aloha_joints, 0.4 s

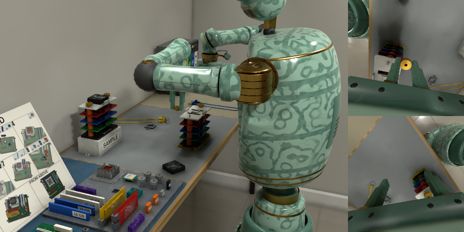R joints 102 73 -91 132 128 -111 34, 368 -296 174, -1 1 -100, -88 48 1, 79. L joints 97 5 -86 97 126 -116 40, 412 -46 170, 1 1 -100, 100 -1 1, 24. Torso joints 291. Base. Camera -159 1404 698, 35 -87 -34, -93 -38 1
[1.691, 0.091, -1.502, 1.700, 2.204, -2.025, 0.702, 0.22, 1.788, 1.267, -1.587, 2.308, 2.242, -1.932, 0.598, 0.72, 0.291, 0.000, 0.000, 0.000]

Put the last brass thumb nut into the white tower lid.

[1.708, -0.076, -1.526, 1.650, 2.198, -1.986, 0.799, 0.18, 1.785, 1.266, -1.587, 2.307, 2.239, -1.929, 0.596, 0.72, 0.292, 0.000, 0.000, 0.000]
